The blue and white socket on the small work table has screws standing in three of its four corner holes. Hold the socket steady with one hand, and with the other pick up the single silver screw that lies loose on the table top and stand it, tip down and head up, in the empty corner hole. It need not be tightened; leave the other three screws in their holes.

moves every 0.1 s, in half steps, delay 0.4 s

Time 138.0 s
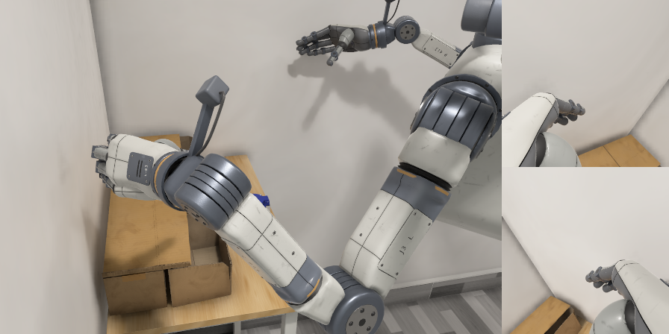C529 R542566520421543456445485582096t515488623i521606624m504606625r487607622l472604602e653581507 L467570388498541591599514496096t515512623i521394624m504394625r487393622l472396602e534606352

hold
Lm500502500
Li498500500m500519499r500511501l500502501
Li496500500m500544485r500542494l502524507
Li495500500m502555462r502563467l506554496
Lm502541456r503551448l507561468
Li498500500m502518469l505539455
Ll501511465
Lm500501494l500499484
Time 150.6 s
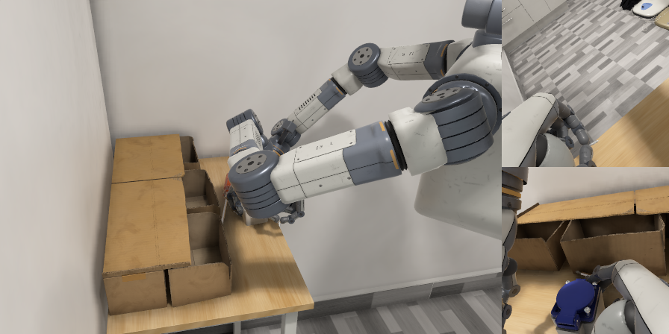C529 R504643461510567426402495482056t515511624i524582625m506581625r489543555l478542551e573571505 L519636441481597487402481496000t518463606i519448608m506457569r490459561l479460555e506582384

L491484522559480520500
Rt502512500i499494500 L491492522559484518500
L490498522558486516500
L490500520558488511500
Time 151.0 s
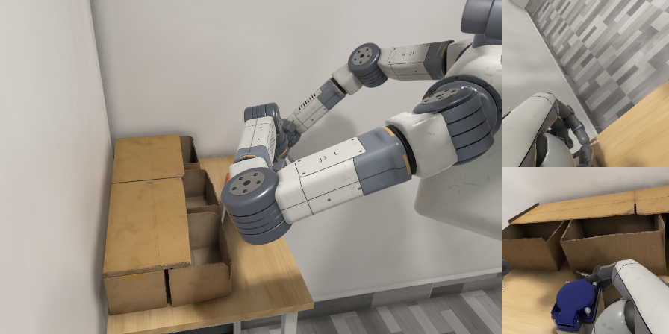C529 R504643461510567426402495482056t514511624i524581625m506581625r489543555l478542551e573571505 L517630446462590521410469470000t518463606i519448608m506456568r490459561l479460555e507581366

L491504518555490508500
L494508515549494506500
L496510511545496506500
L495510509539496504500
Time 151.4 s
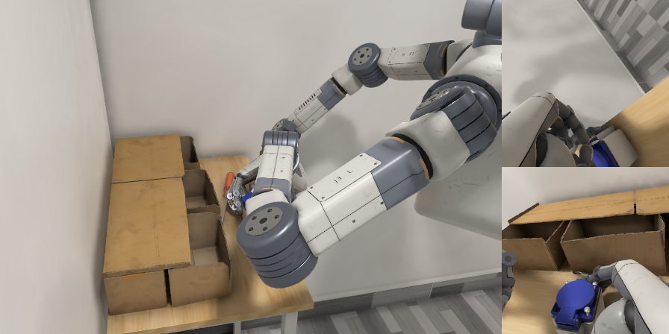C529 R504643461510567426402495482056t515511624i524582626m506581625r489543555l478542551e573571505 L514628452448568551418478447000t518463607i519448608m506456568r490459561l479460555e514584350

L495510507531498503500
L498512506521500502500
L499512504513500501500
L499508504
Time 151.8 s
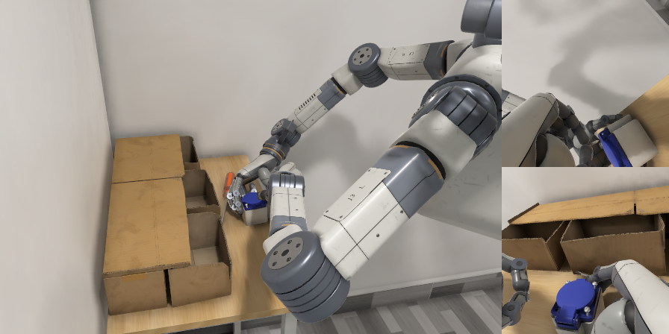C529 R504643461510567426402495482056t515511624i524582626m505581625r489543555l478542551e573571505 L513629455443546568421494439000t518463607i519448608m506456568r490459561l479460555e521587343

hold
hold
hold
Rt500510499i500494499m500495499 L499500504502498501500
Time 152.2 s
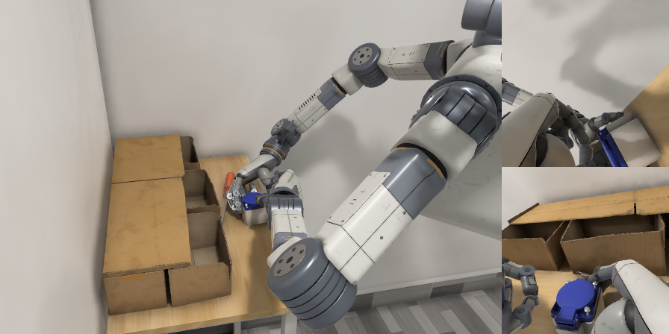C529 R504643461510567426402495482056t515511624i524582626m505581625r489543555l478542551e573571505 L512631456443537573421500438000t518463607i519448608m506456568r490459561l479460555e521589343

Rt499508500i500495500m500496500 L496502509502496501500
Rt499507500r500500501 L496504511503494499500
Ri500496500r500499501 L496504509
Rt501507500m500496500l501499501 L496506505502498501500
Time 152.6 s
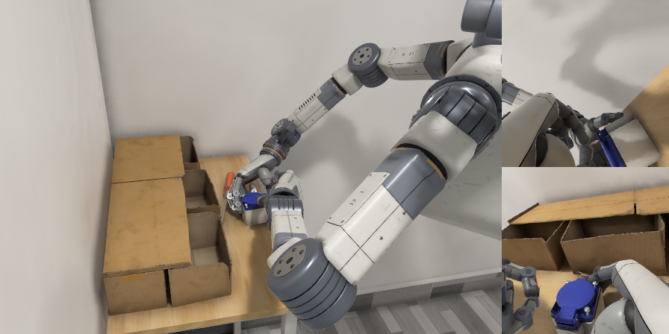C529 R504643461510567426402495482056t515511624i524582626m506581625r489543555l478542551e573571505 L512631457442537573422500438000t518463607i519448608m506456568r490459561l479460555e522590343

Rt501506500r500499502 L497506503502498501500
Rl501499502
Rm500497499
Rt501506500r500500501
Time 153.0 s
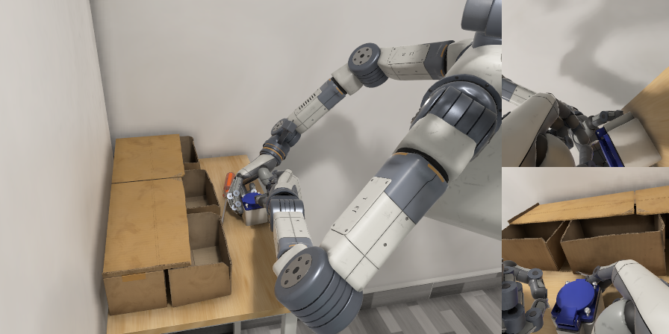C529 R504643461510567426402495482057t514510625i524582626m506582626r490543556l478542551e573571505 L511632458440536572424501436000t518463607i519448608m506456568r490459561l479460555e524593345

hold
hold
Rl500500501 L499502502
Rr500499501 L498504506
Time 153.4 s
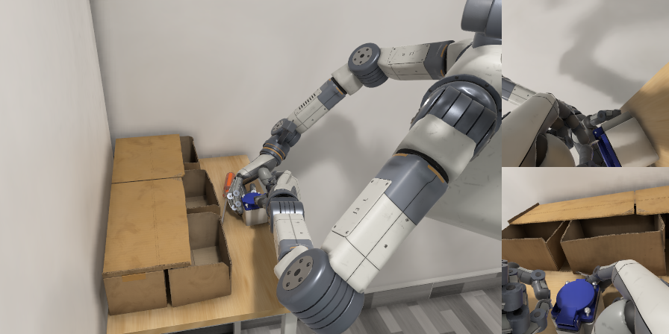C529 R504643461510567426402495482057t514510625i524582626m506582626r490542558l479541553e573571505 L511632459440536571424502435000t518463607i519448608m506456568r490459561l479460555e525594345

Rt502506500
L499502502
hold
hold
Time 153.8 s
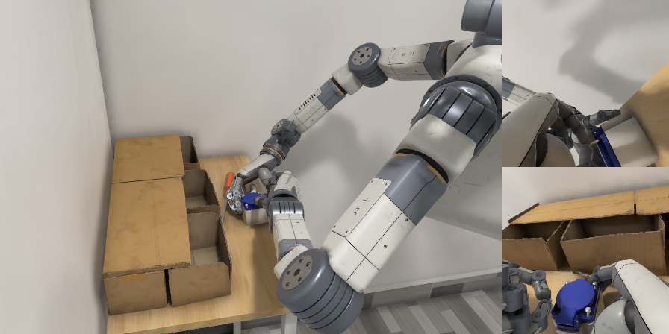C529 R504643461510567426402495482057t514510625i524582626m506582626r490542559l478541554e573571505 L511632459440536571424502435000t518463607i519448608m506456568r490459561l479460555e524594345

hold
L499500497503500497500
L497502497505500493500
hold
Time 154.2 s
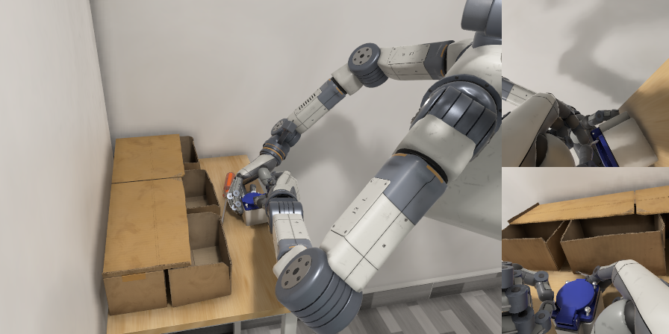C529 R504643461510567426402495482057t515510625i524582626m506582625r490541559l478541554e573571505 L511633459440536571424502435000t518463607i519448608m506456568r490459561l479460555e524594346

L500504500
L500506500
Rt500506500 L500506500
L500506500
